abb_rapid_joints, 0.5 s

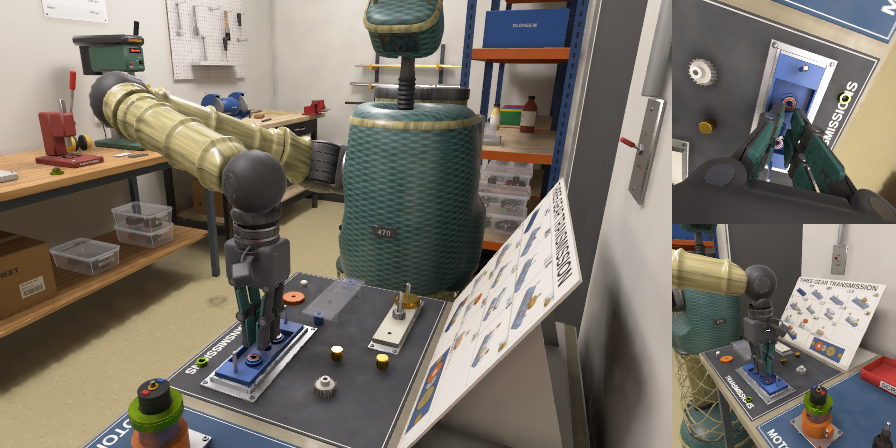R joints 117 34 69 109 109 78 71, 686 -55 50, 2 0 -100, -3 -100 0, 12. Torso joints 485. Camera 1208 270 429, -88 -35 -32, -37 93 1
MoveAbsJ [116.8,34.0,69.4,108.7,108.7,78.3,70.8], vmax, fine, tool0;
g_MoveTo 12.0;
Set_torso [485.0];

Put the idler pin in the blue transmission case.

MoveAbsJ [117.7,34.3,69.7,108.9,108.8,78.5,70.9], vmax, fine, tool0;
g_MoveTo 0.0;
